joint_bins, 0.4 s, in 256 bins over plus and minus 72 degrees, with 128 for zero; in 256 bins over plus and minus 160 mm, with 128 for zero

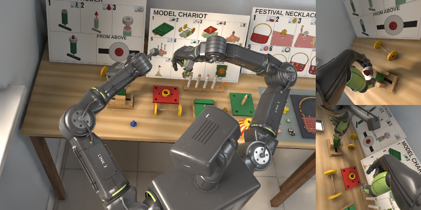R joints 116 53 -79 111 -90 88 -134, 448 -185 201, 0 1 -100, 97 26 0, 17, tips 15 25 124, 15 69 125, 6 44 74, -9 40 66, -21 39 59. L joints 118 11 -101 83 81 -88 91, 547 16 126, -1 -1 -100, -93 -36 1, 31, tips 16 -24 124, 23 -70 125, 6 -71 125, -9 -40 61, -21 -40 55. Torso joints 221. Base. Camera -202 369 1132, 48 -35 -81, -49 -87 9

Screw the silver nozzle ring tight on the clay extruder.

128 128 128 128 128 128 128 44 128 128 128 128 128 128 128 128 128 128 128 128 128 128 128 117 148 142 138 132 159 56 44 128 132 130 128 126 129 129 126 128 127 127 126 127 127 126 128 128 128 128
